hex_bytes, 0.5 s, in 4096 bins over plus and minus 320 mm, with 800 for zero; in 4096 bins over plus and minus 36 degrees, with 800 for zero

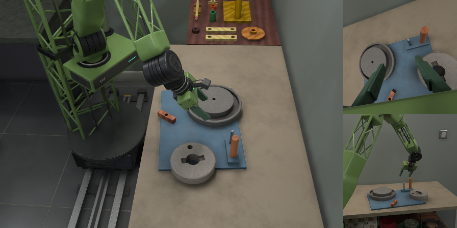R 75 803 808, 54 83 14, 3 15 -99, 71. Base. Camera 995, -4 71 70, 100 5 0

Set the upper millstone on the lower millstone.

6A29028A37533D36FC513800800800
